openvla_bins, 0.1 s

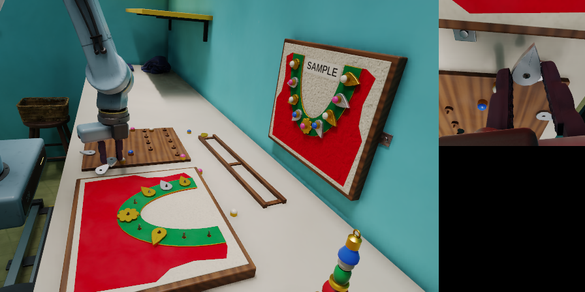R -251 23 686, -8 91 41, -79 19 -59, 26. Base. Camera 385, 8 -91 -41

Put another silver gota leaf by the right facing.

138 136 113 126 142 135 57 128 128 128
